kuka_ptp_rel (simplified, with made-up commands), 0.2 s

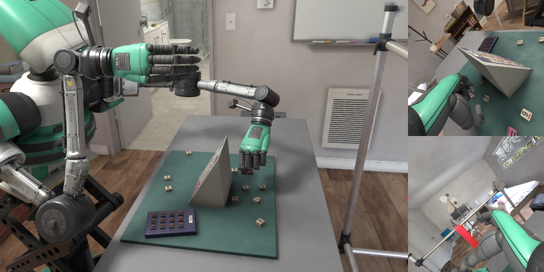R joints 64 2 -25 133 5 -91 99, 498 8 440, 55 83 -13, 84 -53 15, 96, tips 15 -12 123, 21 106 124, 4 106 125, -13 107 122, -28 104 102. L joints 93 41 -77 65 115 -80 -73, 605 188 73, 3 0 -100, 6 100 0, 16, tips 18 -25 106, 17 -68 107, 6 -43 74, -10 -40 66, -21 -39 60. Torso joints 176. Camera 837 -592 575, -39 81 -43, 91 42 -4

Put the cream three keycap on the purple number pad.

L: PTP_REL {A1 -2.17, A2 0.12, A3 -0.35, A4 1.83, A5 -1.27, A6 4.20, A7 4.57}
L: GRIP(15.9)
